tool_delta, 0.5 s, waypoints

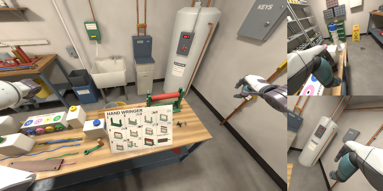R 556 371 428, 19 88 43, 36 -47 81, 23, tips 22 28 153, 22 89 155, 9 54 92. L -876 581 467, -23 95 22, 77 4 63, 33, tips 21 -21 153, 22 -95 154, 8 -54 93. Base. Camera 728, 0 69 72, 100 0 0

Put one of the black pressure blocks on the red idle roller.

R500499501500500500501t500500500i500500500m500501500 L464422583504486468501t500500500i500499500m500501500 B500500500
